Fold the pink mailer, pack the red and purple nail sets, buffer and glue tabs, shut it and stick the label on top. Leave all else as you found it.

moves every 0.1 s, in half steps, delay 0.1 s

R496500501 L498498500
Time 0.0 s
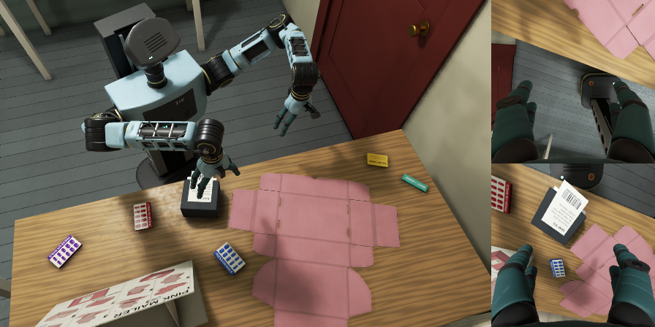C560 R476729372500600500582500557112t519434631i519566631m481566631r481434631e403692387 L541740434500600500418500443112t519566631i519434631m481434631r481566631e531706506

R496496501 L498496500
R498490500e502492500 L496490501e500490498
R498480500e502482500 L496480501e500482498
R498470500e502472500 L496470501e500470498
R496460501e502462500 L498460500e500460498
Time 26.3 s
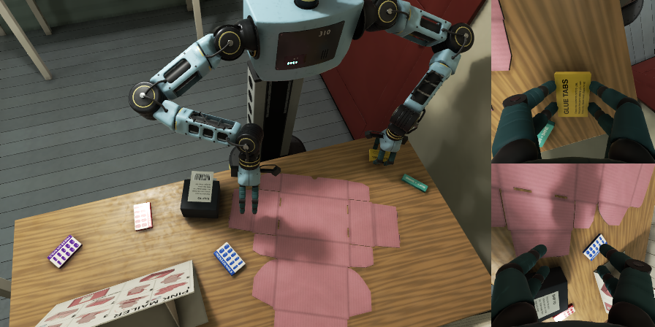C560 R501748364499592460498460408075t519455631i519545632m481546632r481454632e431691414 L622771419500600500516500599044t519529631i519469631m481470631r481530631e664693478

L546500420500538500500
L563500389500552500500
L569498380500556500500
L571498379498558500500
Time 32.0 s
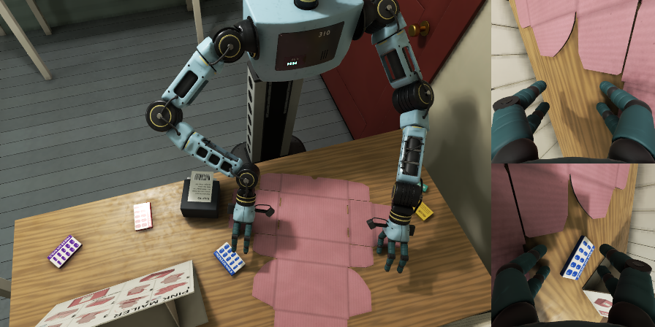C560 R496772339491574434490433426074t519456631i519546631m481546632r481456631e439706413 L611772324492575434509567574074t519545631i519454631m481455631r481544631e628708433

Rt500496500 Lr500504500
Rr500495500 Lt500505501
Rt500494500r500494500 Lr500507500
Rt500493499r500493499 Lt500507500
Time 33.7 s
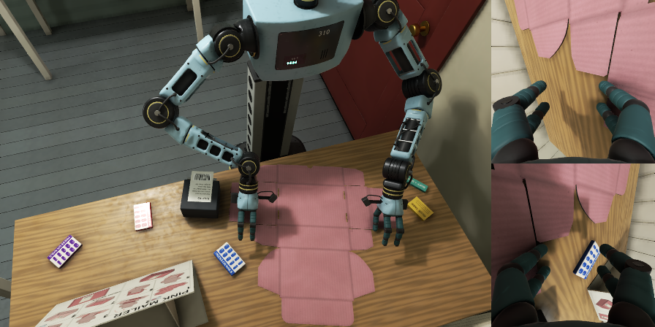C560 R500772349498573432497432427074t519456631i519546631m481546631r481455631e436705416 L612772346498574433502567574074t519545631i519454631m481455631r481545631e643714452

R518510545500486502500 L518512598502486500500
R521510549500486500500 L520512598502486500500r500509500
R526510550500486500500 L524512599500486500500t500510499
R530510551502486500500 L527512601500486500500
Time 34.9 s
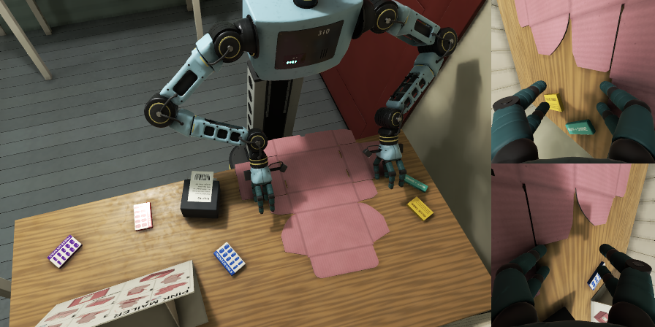C560 R515772373513574434516433428075t518454631i519546631m481546632r481454631e436708420 L625772396514574434484567572076t518546631i519454631m481455631r481545631e660702488

R535510535 L529512563502492498500
R523512521500496498500e512512497 Lt500509499
Rt501489498 L510512518502498498500
Lr500511499
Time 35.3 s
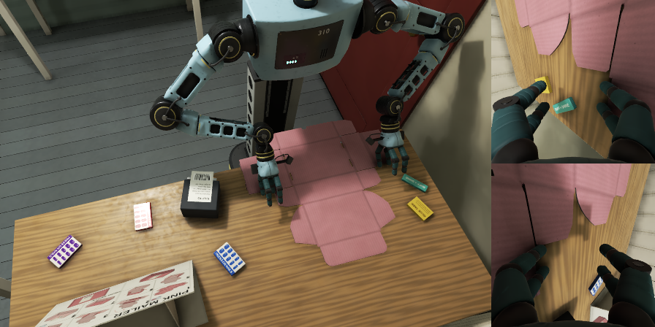C560 R521772378516574434519432429075t518454631i519546631m481546632r481454631e439712420 L630772407517574435481567572075t518546631i519454631m481455631r481545631e663693494

R505510505
hold
Lt500510499
R502506502t501489499 L504506501
R490488494500502500500 L506486490t500511499
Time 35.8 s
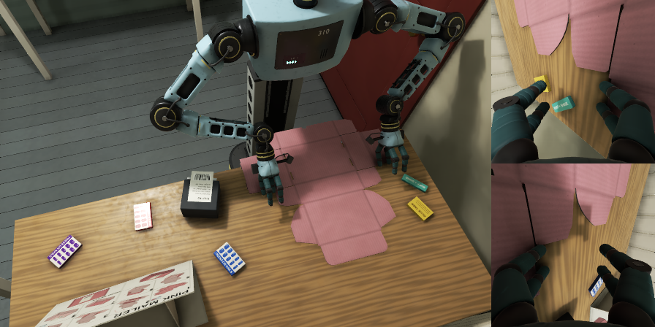C560 R521772379517574435520433429076t518454631i519546631m481546631r481454631e439711419 L630772408517574435481567572075t519545631i519454631m481455631r481545631e663693494

R478464484500504500500 L507460476500502500500
R479436478t500497500i500499500m500499500r500497500 L506436472
R487422480t500515501i500486500m500486500r500519501 L503422475t500492501i500511500m500510500r500489501
R495440487t499531499i500467495m500467495r500541496 L499442488500502498500t500475501i500529497m500529497r500465499
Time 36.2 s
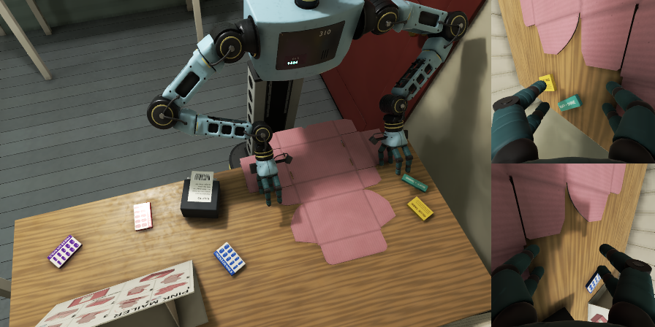C560 R519767376516574435519433428085t519445630i519546631m481546632r481446630e436708419 L631767405517575436481567572085t519555630i519454631m481455631r481555630e664691494

R499468494t499540493i500451484m500450484r500556485 L501468494t500493501i500499500m500498500r500493501
Rt500495500i500511500m500511500r500493500 Lt500499500m500491500r500501500
hold
hold
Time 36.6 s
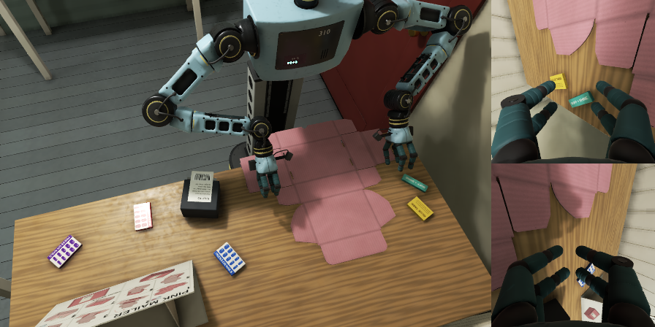C560 R519759375516574435518433428016t518478628i519511625m481510626r481488626e435705418 L631760403517575435482567572064t519543632i519463631m481463631r481540632e665687494

Rm500518500
Rr500493499
L498500502
R498502500
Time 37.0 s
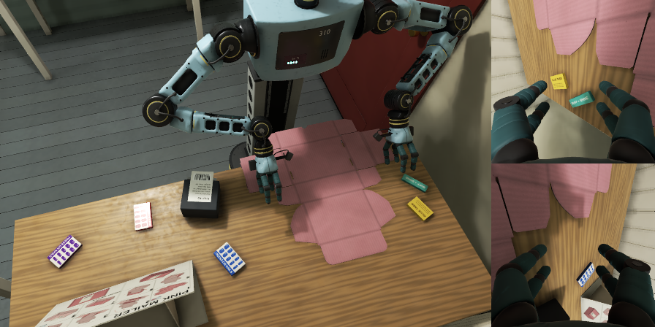C560 R519759375516574435518433428074t519455631i519544632m481545631r481455632e435705418 L631759403517574435482567572074t519545631i519455631m481455631r481545632e665687494

hold
hold
hold
B499500500
B491500500
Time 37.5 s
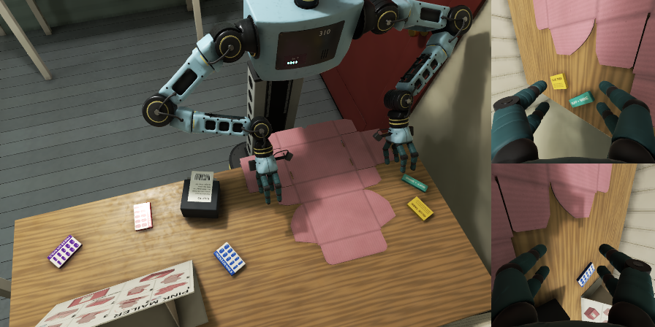C560 R519760374516574435518433428075t519454631i519545632m481546631r481454631e435705418 L631760403517574435482567572074t519545631i519455631m481455631r481545632e665687494

B478500499
B463499498
R496494511 B451499498
B445499498
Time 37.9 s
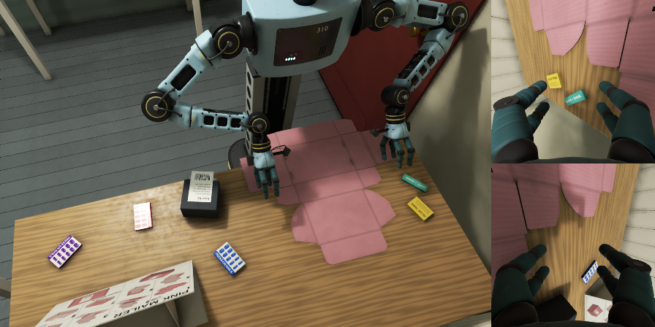C560 R516760382516574435518433428075t519454631i519545632m481546631r481454631e432705427 L629760410516575436482566573074t519545631i519455631m481454631r481545632e662687502

B444499498
B449499498
B459500499
B474500499
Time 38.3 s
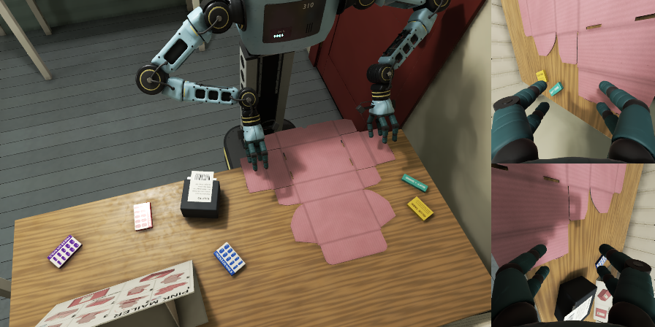C560 R508759406515574434518432429075t519454631i519545632m481546631r481454631e425705450 L621759434516574435483567572074t519545631i519455631m481454631r481545632e656687524

B489500500
hold
hold
hold
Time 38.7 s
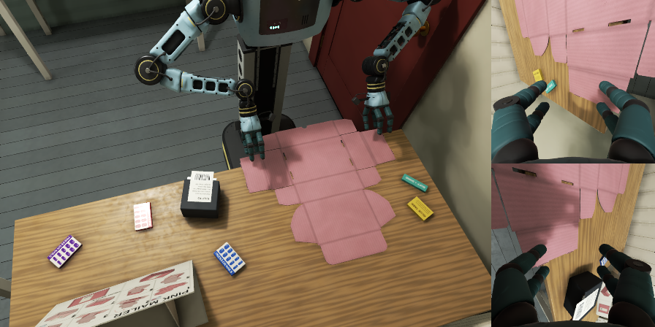C560 R507759413515574434518432428075t519454631i519545632m481546631r481454631e424705456 L619759440516574435483567572074t519545631i519455631m481454631r481545632e654688530

hold
hold
R513506456502502489500 L510506455502508500500t500506500i500495500m500495500r500505500
R527516404503506477500 L523516401506514501500
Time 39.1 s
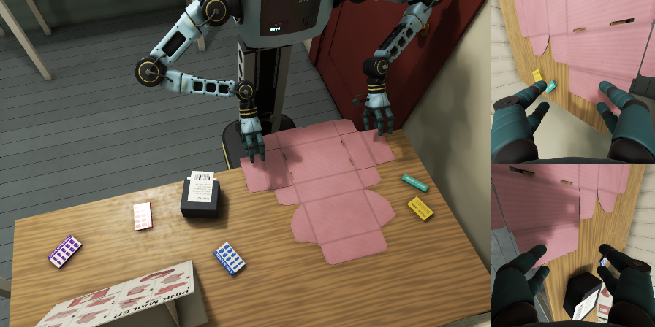C560 R507759412515574434518433428075t519454631i519545632m481546631r481454631e424705456 L620759440516574435483567572074t519545631i519455631m481454631r481545632e654687530

R539520366503508469500 L532522361509520502500
R540520360505510466500 L529520358509524502500
R534512379510514461500e534512470 L511516393510532500500
R524504406514518454500 L485512442515540495500i500499500
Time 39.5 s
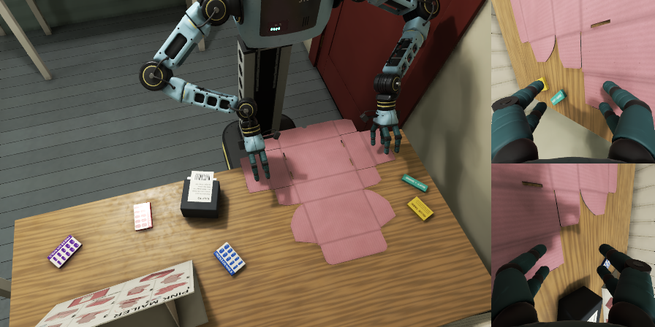C560 R513763390524573435502433426075t519454631i519545632m481546631r481454631e430708451 L625764417508578438491563578084t519551631i519450631m481450631r481550632e650700517

R515496439521524446500 L452508507520552487500
R506490464526530443500 L427506558525560482500
R504488481531532440500 L411506588528568479500
R501486485533534437500 L407508597530570479500
